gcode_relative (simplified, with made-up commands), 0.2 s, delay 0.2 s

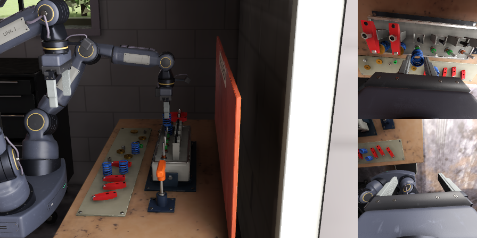R 309 -275 437, 0 0 -100, 0 -100 0, 110. L 557 303 205, 0 0 -100, -1 -100 0, 35. Base. Camera 672 -1368 738, -4 95 -32, 100 4 -1

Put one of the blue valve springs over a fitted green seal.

T2 G91 G1 X-0.1 Y0.1 Z-0.5 A0.0 B0.0 C0.0 S25.5
